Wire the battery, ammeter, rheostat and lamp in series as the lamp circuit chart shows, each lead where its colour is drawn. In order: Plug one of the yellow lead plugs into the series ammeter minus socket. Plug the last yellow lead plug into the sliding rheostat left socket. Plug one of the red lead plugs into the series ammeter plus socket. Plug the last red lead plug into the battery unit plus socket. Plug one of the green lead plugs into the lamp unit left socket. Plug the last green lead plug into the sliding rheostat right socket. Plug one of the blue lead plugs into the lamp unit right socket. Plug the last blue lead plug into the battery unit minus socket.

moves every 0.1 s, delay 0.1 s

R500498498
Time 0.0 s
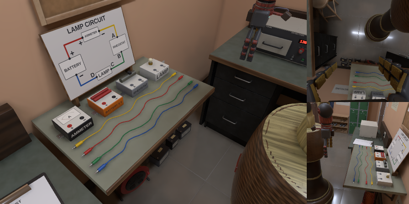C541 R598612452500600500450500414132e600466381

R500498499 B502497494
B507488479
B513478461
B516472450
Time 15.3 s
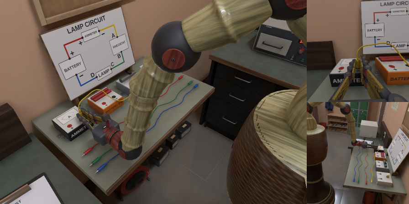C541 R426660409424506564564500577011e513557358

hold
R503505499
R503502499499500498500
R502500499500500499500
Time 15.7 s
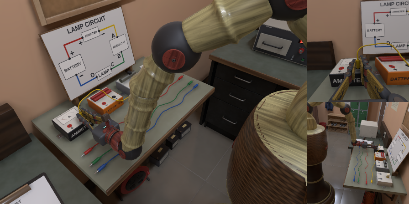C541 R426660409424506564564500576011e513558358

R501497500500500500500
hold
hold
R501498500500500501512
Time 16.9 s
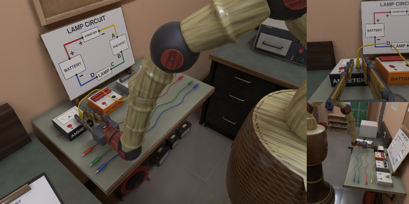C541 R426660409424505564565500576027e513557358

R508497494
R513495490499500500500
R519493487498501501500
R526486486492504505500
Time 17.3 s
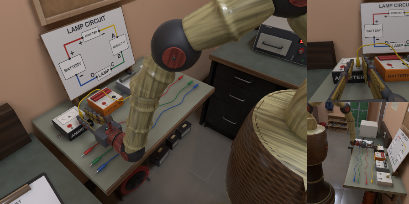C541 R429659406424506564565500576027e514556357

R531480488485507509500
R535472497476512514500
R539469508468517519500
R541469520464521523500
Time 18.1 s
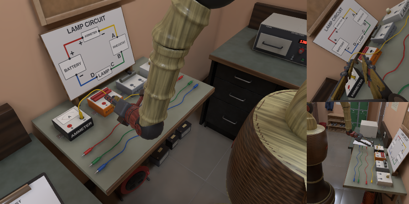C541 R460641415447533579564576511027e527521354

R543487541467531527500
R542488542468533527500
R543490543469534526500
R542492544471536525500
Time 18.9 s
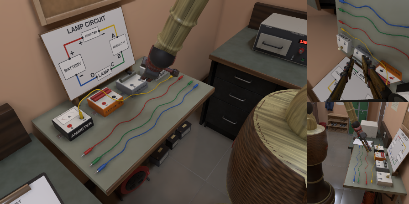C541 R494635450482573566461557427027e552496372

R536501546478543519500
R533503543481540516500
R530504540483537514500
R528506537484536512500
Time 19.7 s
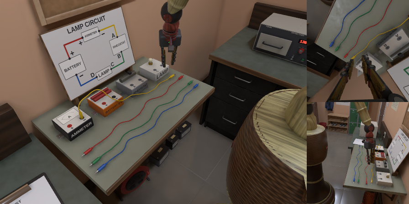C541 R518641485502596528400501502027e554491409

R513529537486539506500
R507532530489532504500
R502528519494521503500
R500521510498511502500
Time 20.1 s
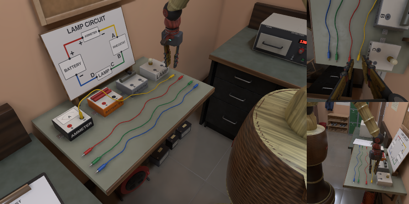C541 R523652499504600509413500548027e556509427

R499512502500504501500
R499506499
R500501499501500500500
hold
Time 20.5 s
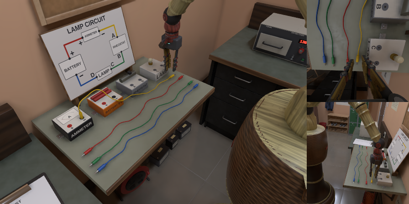C541 R523660502503600505418500557027e556516431

hold
hold
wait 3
R499498497
hold
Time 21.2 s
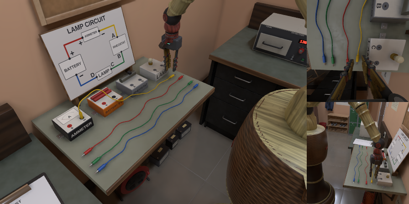C541 R523660502503600506418499557027e556517431

R499498497
hold
hold
hold
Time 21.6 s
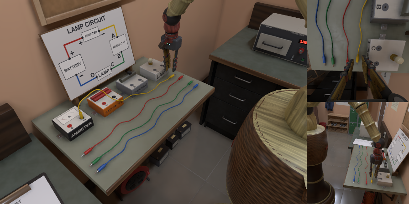C541 R522660501503600506418499557027e556516431

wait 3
R501503499500504500493
R501508500500508500500
R502515501500511499500
R502518502500512499500
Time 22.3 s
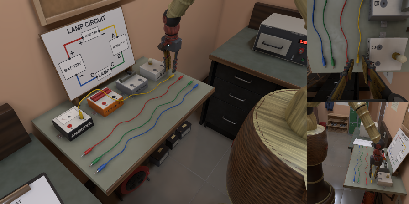C541 R523662502504600505423500563027e555518431

R502520500500508500500
R501518499
R500513498
R500509498
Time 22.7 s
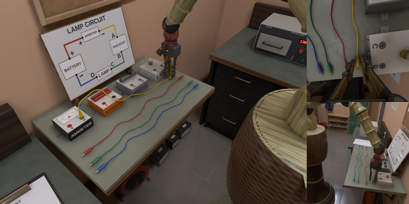C541 R523671502505600504429501570020e554526434

R500504499
R501503498
hold
hold
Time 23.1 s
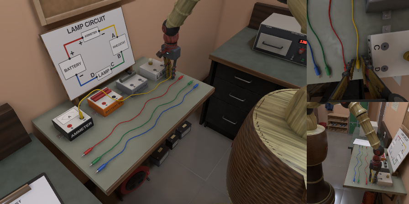C541 R523673502505600505429500570020e554528434

hold
R500501499500500500479
hold
hold
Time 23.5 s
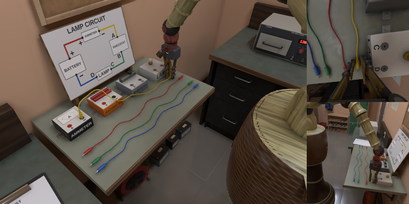C541 R523673502504600505429500570020e554528434

R501500497500501499500
hold
hold
hold
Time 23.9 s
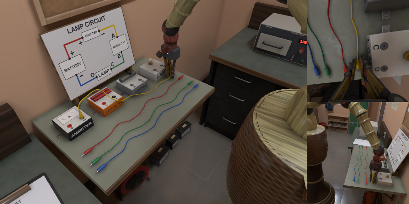C541 R523673503505600505429500571011e554528434

hold
hold
hold
R501497497
R502492497500500500500
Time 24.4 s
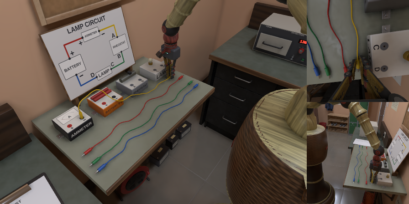C541 R523673502505600505429500571011e554528434

R502481496500501503500
R501470494500503506500
R500460490498508512500
R498455485497512518500
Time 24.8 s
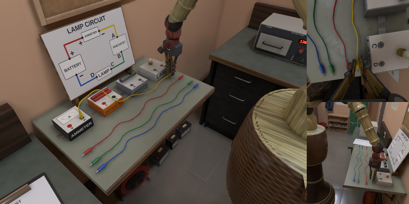C541 R523666501499600505432496573011e556521433

R494454481496514524500
R490458478496516527500
R484462477496517529500
R479466475496517529500
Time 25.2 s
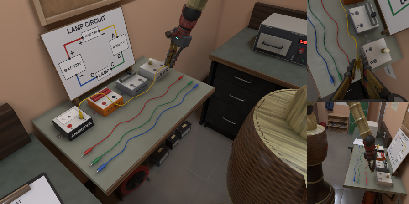C541 R520648493467594504453480586011e567504427

R474470474496517530500
R469474473496517530500
R466478472496518531500
R462483472496519532500
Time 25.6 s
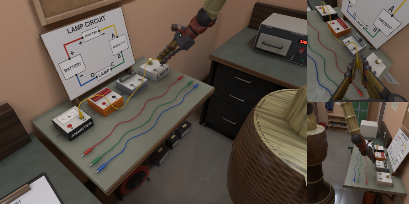C541 R509637482434574512486472595011e575498419

R460489472496519532500
R457497474497519533500
R457506478497520533500
R459517483497520531500
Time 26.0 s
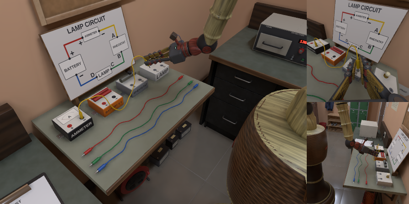C541 R492634471413540529523480595011e571507414

R464524488497518528500
R472529492498514522500
R480529496499509515500
R489524498500505508500
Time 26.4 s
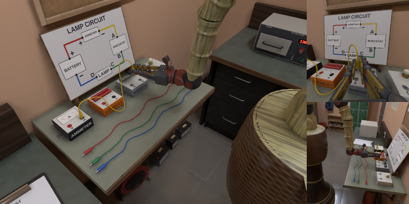C541 R478643468412513547547496588011e555533412

R495517499500502504500
R499509499
R500504499
hold
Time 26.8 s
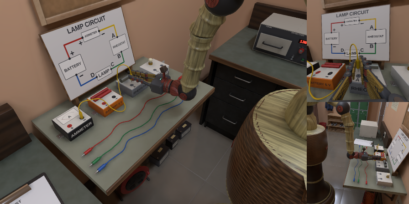C541 R475651467414506550550500586011e550546412

hold
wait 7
R501499500
hold
hold
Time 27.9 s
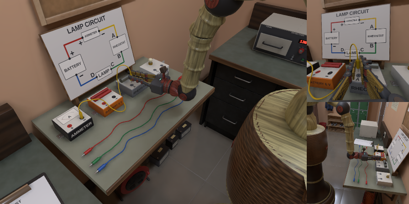C541 R475652467414506550550500586011e550546412

R501498500
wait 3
R501500499
R501502498
R502504498
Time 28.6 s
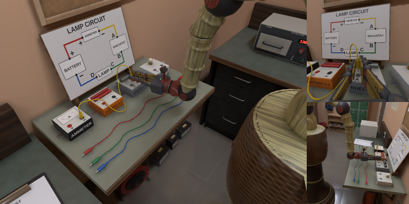C541 R475652468414506550550500586011e550547412

R502505498
R501505499
R500503500
R500503499
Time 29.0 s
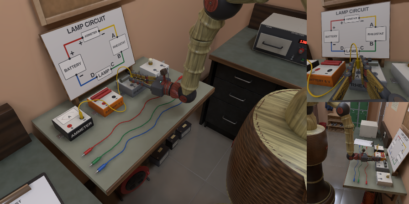C541 R475655467414506550550500586011e550549412

R501503499
R501503499
R501502499
hold
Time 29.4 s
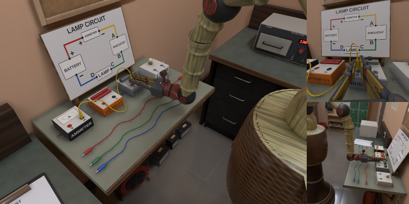C541 R475657467414506550550500586011e550551412

hold
R502501499
R502503499
R502506498
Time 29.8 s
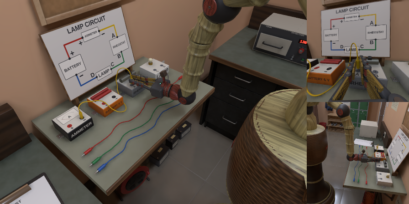C541 R475657467414505550550500586011e550552413

R502508498499501498500
R503508497
R503509497499500498500
R504510497
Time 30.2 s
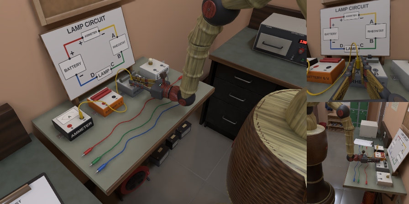C541 R475659467414505551551500586011e549553412

R504510497498500497500
R504507497
hold
R503504497499500498500
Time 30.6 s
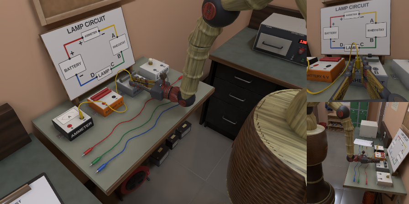C541 R475660467414505550551499586011e549554413

R502502498499500499500
R502499499
R501497499500500500500
hold
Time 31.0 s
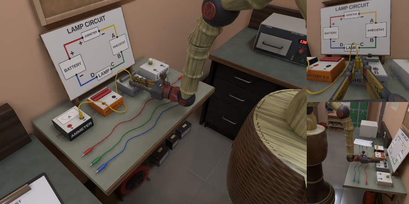C541 R475660467414506550550500586011e549554413

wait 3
R501497499500500500513
R501498499500500500517
hold
hold
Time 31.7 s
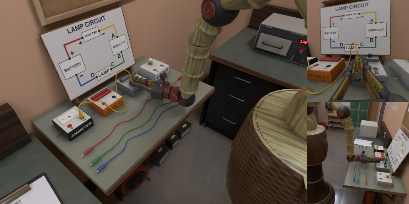C541 R475660467414506551551499586011e549554413

hold
hold
R501499500
hold
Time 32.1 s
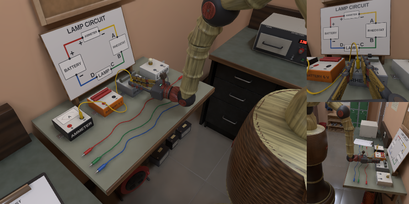C541 R475660467414506551551499586025e550554413

hold
R502498499
R505498497
R508497494
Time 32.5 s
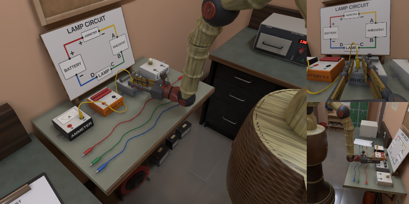C541 R475660467414506550551499586028e550554413

R515495491501500500500
R520491487503499498500
R523487482508495493500
R521479479515491487500
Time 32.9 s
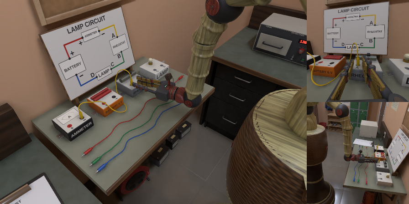C541 R482658463414507550550496587028e552551413

R515473475524486480500
R506470471531482475500
R496470466535478472500
R489472462538475471500
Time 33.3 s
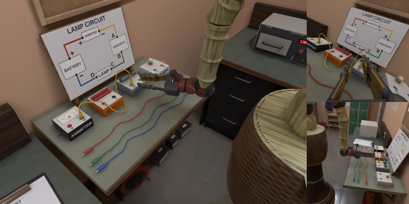C541 R487648452409519536524452585028e560535412

R484476459539472472500
R481480458538470473500
R478483459538468475500
R476485459537466477500
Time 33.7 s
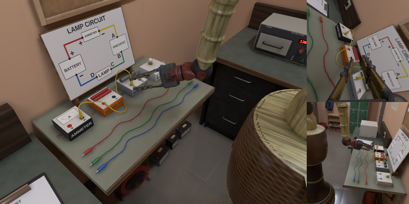C541 R480639436410541517470416545028e561513401

R475488459536464478500
R474490459535463479500
R474492460534461481500
R473494460532459482500
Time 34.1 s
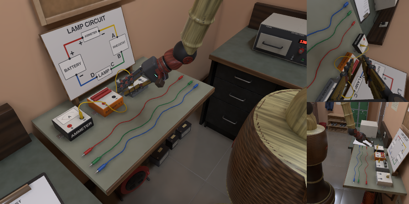C541 R471635421420560502440421485028e558499387

R473497461531457483500
R472499462529457484500
R474502465525458485500
R476503468522460487500
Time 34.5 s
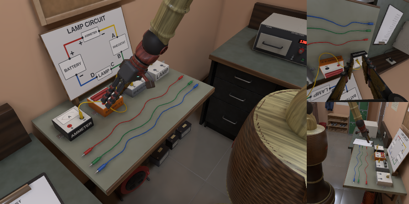C541 R457635402443582491459462417028e549492378

R478506471519462488500
R479508472516463489500
R480510473515462489500
R479517473514457488500
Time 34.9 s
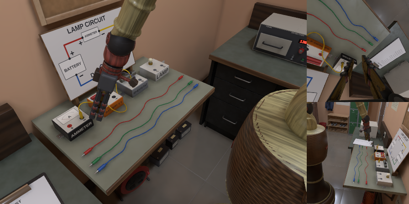C541 R447638390464593489507491401028e532489373

R479523474514454486500
R482530480512458487500
R487532486509465490500
R493529491506476494500
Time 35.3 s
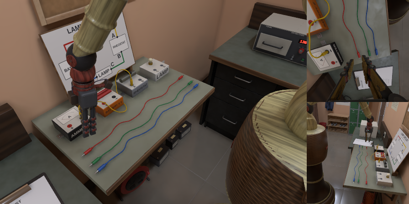C541 R438650380489599492563501422028e515500367

R497523496503486497500
R500513499501493499500
R502507500
hold
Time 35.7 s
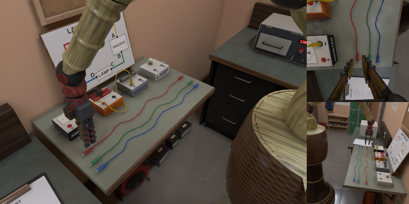C541 R437659379496600495577499436028e508510365

hold
hold
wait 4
R502498501
hold
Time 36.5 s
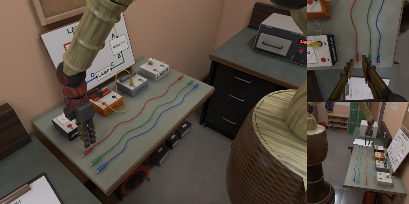C541 R437659379496600495577500436028e508511365

hold
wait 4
R502503500500500500493
R501508500
R501515500500499500500
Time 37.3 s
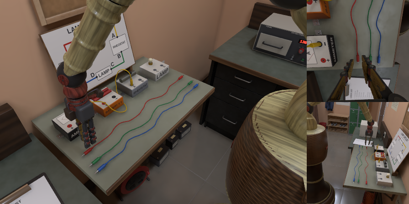C541 R437660379496600495577500436028e508511365

R500519500
R501520500500499501500
R502519500
R502514500
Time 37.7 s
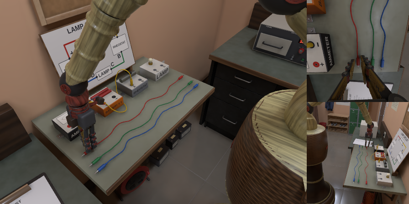C541 R436669379496600494578500437021e505518366

R502510500
R501504500
R502503500
hold
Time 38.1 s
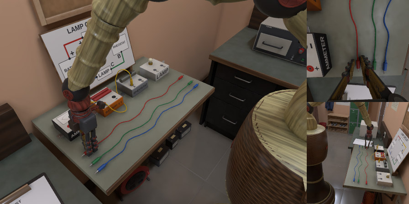C541 R437673379496600494578500437021e504522366

R502501500500500500479
hold
hold
hold
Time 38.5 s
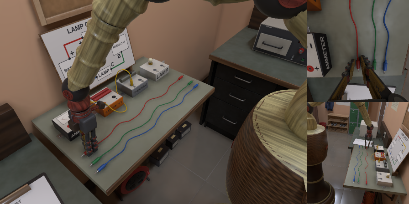C541 R436673379496600495578500437021e504522366

hold
R501500500
hold
hold
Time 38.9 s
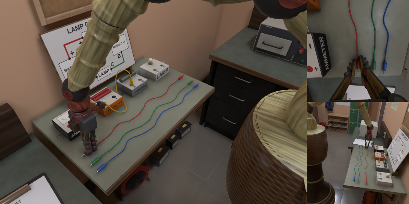C541 R437674379496600494577499437012e504522366

hold
hold
R501496500
R501492500501499501500
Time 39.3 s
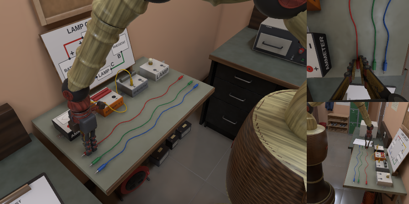C541 R437674379496600495578500437011e504522366

R501484501505497501500
R502477501509494501500
R501471502516489501500
R500470503522485501500
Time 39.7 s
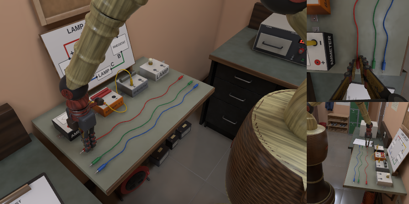C541 R437667379494600503581506442011e505517364

R497471505526482502500
R495474506528481502500
R495477507529481502500
R492477509530480503500
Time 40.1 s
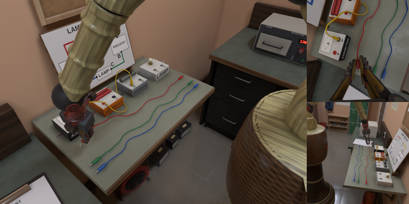C541 R435657381487593536592524470011e508509352

R491477511531479504500
R489477512532478504500
R487478513533478504500
R485481514533478504500
